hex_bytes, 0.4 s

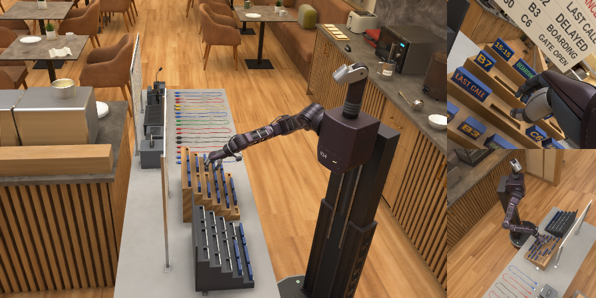R -14 1168 1629, -26 96 -3, -96 -27 -11, 20, tips 12 23 105, 20 56 105, 6 56 105, -8 34 56, -18 33 50. Base. Camera 1379, 2 54 84, 100 -4 0

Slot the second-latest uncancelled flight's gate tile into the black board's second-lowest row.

3FE85A8F87F18077FCBF7800800800800800800800800800800800800800800800800800800
